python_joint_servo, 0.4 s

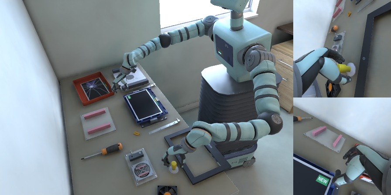R joints 88 26 -60 46 83 -57 56, 739 -34 67, -2 34 -94, 100 6 0, 24, tips 14 14 90, 13 65 91, 5 36 62. L joints 33 66 -7 83 85 -71 -3, 587 485 32, 9 23 -97, -91 41 1, 42, tips 7 -11 104, 18 -65 104, 5 -66 105. Torso joints 174. Base. Camera 747 937 797, -12 -76 -64, -97 23 -8
right.servo_j([1.536, 0.458, -1.043, 0.798, 1.450, -0.995, 0.977])
right.gripper.move(0.024)
right.move_thumb(0.014, 0.014, 0.090)
right.move_index(0.013, 0.065, 0.091)
right.move_middle(0.005, 0.036, 0.062)
left.servo_j([0.575, 1.147, -0.128, 1.447, 1.485, -1.246, -0.049])
left.gripper.move(0.042)
left.move_thumb(0.007, -0.011, 0.104)
left.move_index(0.018, -0.065, 0.104)
left.move_middle(0.005, -0.066, 0.105)
torso.move(0.174)
base.move(0.000, 0.000, 0.000)

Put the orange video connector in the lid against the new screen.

right.gripper.move(0.025)
right.move_thumb(0.013, 0.013, 0.090)
left.servo_j([0.587, 1.162, -0.127, 1.453, 1.503, -1.266, -0.036])
left.gripper.move(0.039)
left.move_thumb(0.008, -0.014, 0.104)
left.move_index(0.017, -0.066, 0.106)
left.move_middle(0.004, -0.066, 0.105)
